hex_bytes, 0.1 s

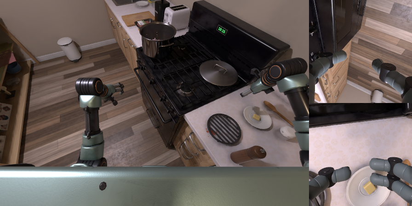R 510 509 390, 19 94 28, 91 -27 31, 24, tips 0 -21 130, 12 20 130, -12 20 131. L -222 539 401, 7 87 49, -78 36 -52, 51, tips 0 26 145, 12 -28 146, -12 -57 147. Base. Head 0 57. Camera 1559, 0 84 54, 100 0 0

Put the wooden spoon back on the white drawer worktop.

done
